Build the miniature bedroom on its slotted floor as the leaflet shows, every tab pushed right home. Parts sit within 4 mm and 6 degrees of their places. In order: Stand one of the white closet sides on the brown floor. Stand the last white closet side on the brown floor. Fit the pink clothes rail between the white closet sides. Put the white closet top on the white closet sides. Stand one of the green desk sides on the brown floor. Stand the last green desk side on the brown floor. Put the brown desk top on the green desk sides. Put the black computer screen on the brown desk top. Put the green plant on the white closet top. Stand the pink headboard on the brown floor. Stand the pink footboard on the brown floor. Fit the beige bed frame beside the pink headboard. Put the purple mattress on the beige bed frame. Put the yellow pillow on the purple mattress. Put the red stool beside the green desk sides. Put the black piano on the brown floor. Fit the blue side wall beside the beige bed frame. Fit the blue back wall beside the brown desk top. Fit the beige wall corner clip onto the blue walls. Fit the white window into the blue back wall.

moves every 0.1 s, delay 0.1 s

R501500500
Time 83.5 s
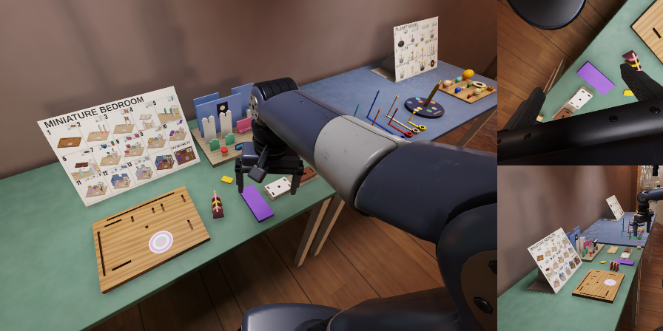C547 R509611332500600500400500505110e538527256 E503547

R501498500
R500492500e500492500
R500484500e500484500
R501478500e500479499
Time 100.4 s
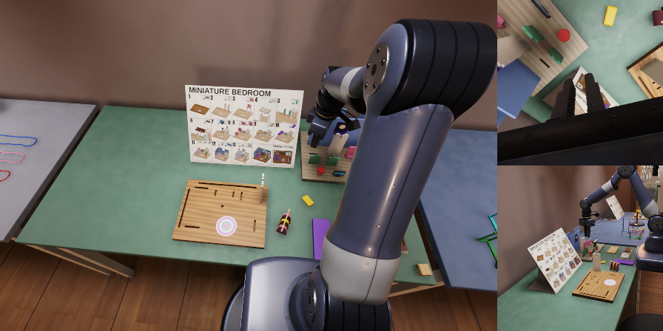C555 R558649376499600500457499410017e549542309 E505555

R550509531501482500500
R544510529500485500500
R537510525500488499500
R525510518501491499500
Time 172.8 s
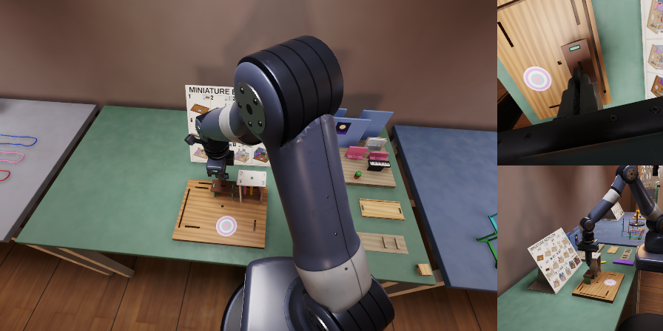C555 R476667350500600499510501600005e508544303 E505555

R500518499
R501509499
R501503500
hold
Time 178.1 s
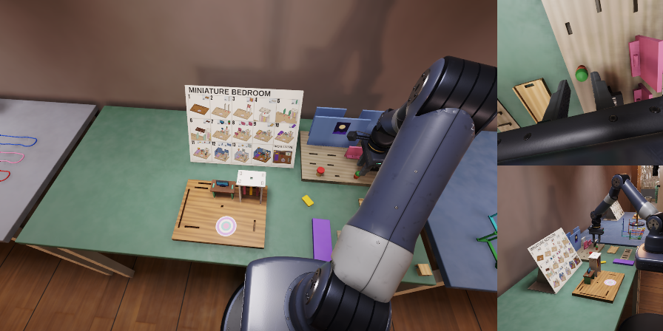C555 R602679367499600500510500600032e574557317 E505555

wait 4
R499500499
hold
R499499499
hold
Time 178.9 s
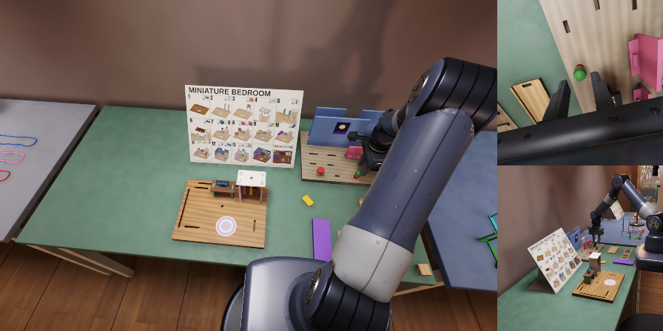C555 R601679367500600500510500600032e574557317 E505555

hold
R500508499
R500516499
R500519500
R499517500
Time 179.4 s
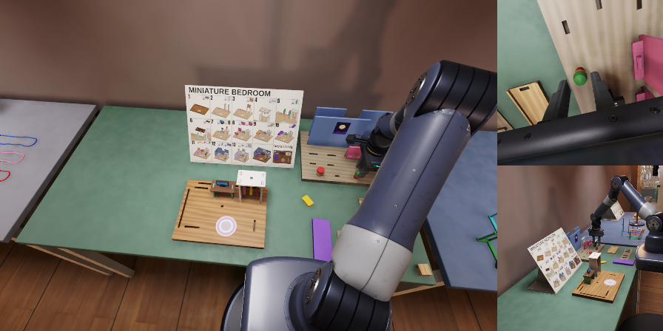C555 R601685367500600500510500600032e575561319 E505555

R499513499
R500510499
hold
R500501499
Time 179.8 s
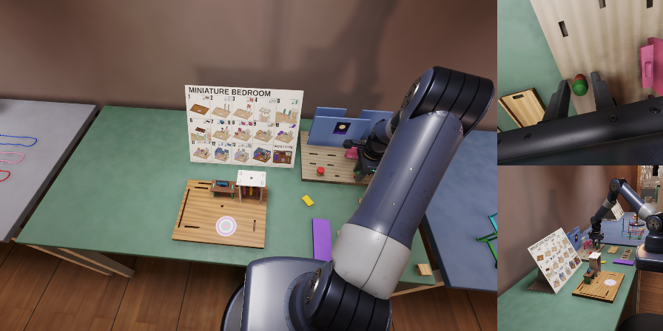C555 R601689367500600500510500600032e576563321 E505555

hold
hold
R500499499500500500468
hold
hold
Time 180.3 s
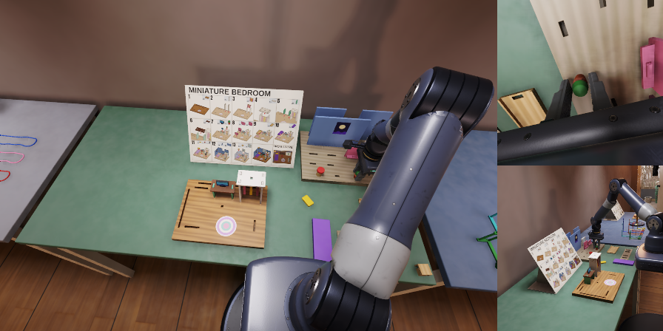C555 R601689367500600500510500600021e576563321 E505555

hold
hold
R499496500
R499492499
R500488499
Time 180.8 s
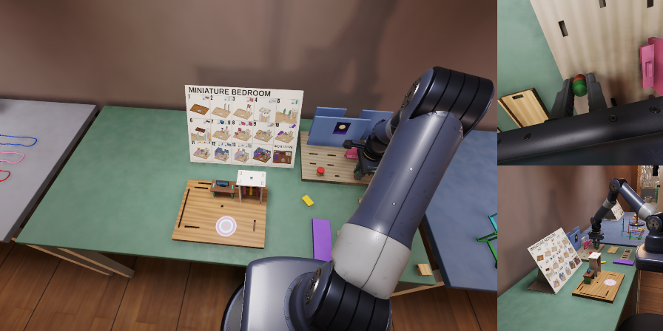C555 R601688367500600500510500599020e575562321 E505555

R500487499
R500491499
hold
hold
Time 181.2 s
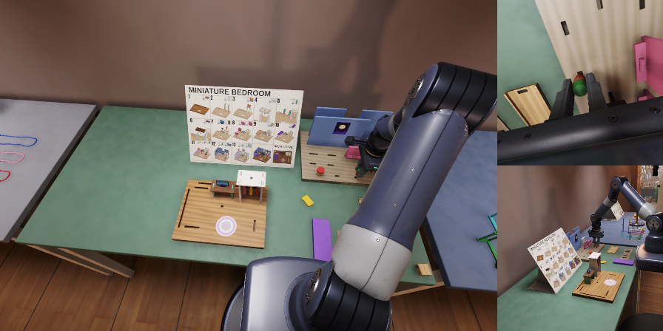C555 R601684367500600500510500600020e575560319 E505555

hold
R491494497
R480487493
R466480489
R455475486
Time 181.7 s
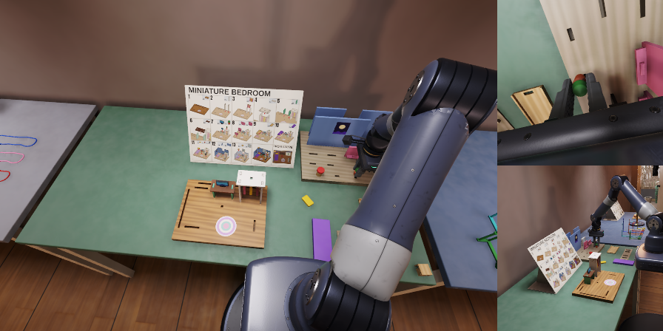C555 R595681365500600500510500599020e569554317 E505555

R449472484
R448472483
R447472483
R445473484
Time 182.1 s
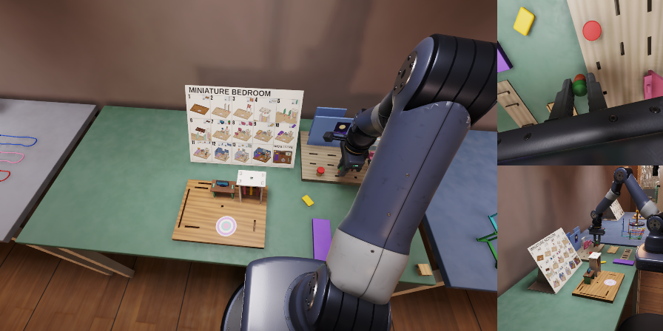C555 R573669359500600500510500600020e555542307 E505555

R445474484
R445475484
R445477485500500501500
R444479486
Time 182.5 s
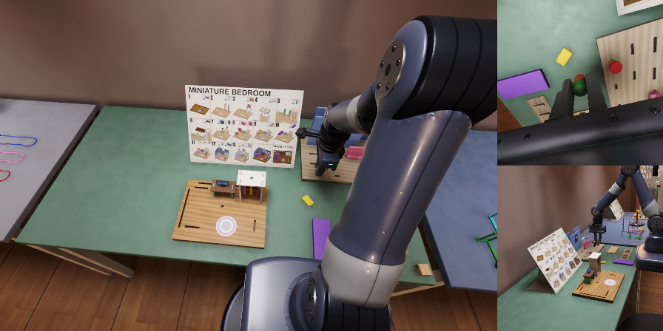C555 R549658353500600500510500600020e542533296 E505555

R442481486
R442483488
R441487490
R441491493
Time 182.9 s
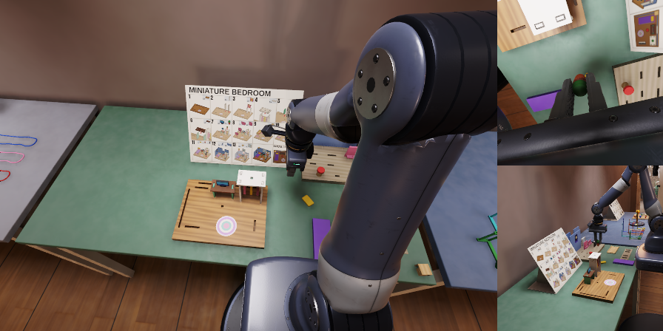C555 R521649347500600500510500600020e533530288 E505555

R447499497
R457506501
R471510503
R485512503
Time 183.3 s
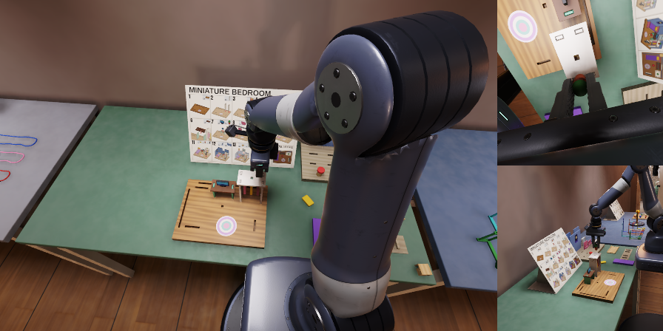C555 R503650346500600500510500600020e525532291 E505555

R495508501
hold
hold
hold
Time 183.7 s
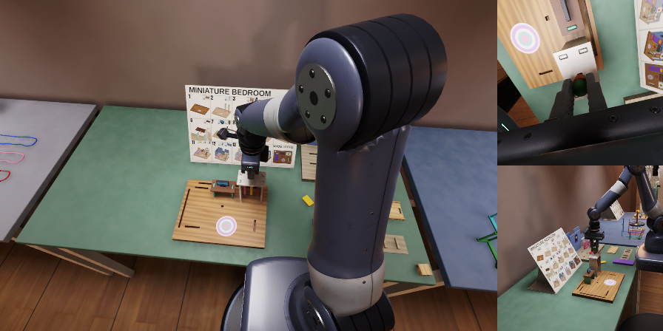C555 R500653347500600500510500600020e524533292 E505555

hold
hold
hold
R502500500
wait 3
R501502499
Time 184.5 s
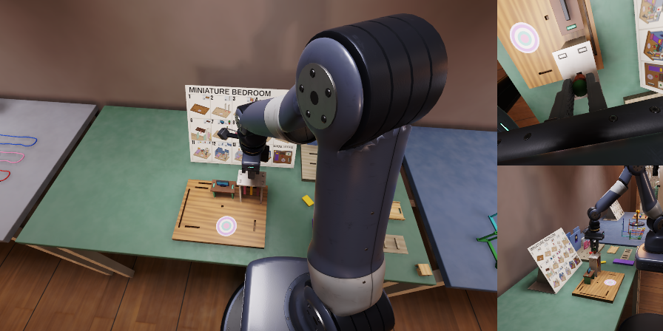C555 R501653347500600500510500600020e524533293 E505555

R501505499
R500506499
R500505499
R501505499
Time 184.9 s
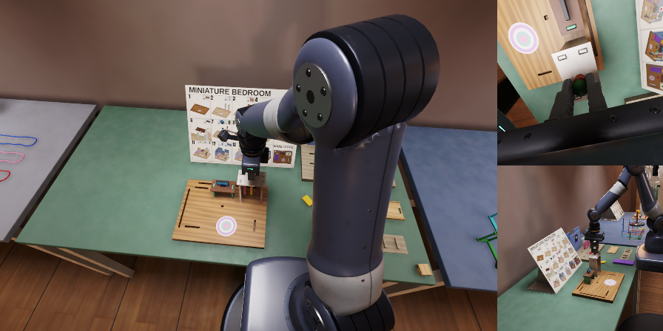C555 R500656347500600500510500600020e523534294 E505555

R501504499
R501502500
hold
hold
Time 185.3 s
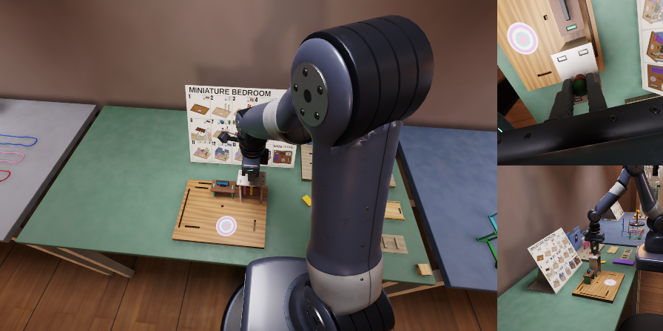C555 R501657347500600500510500600020e523534295 E505555

R501501500500500500510
R501500500500500500509
hold
R501498499
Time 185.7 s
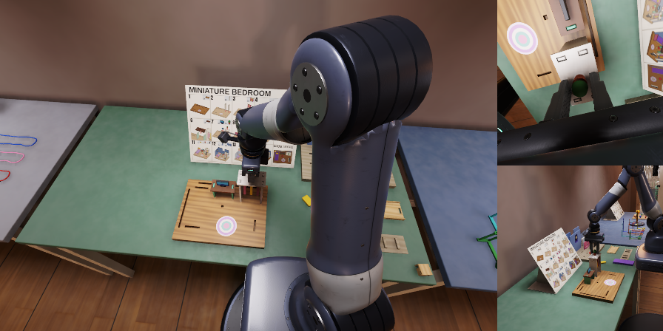C555 R501657347500600500510500600029e523534295 E505555

R501497499
R500494499
R500488500
R501483499
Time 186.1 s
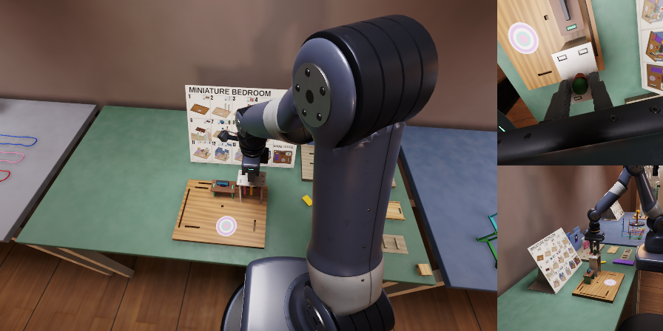C555 R500654347500600500510500600029e524533293 E505555

R501480499
R501480500
R506485503501500502500
R515491507501500504500
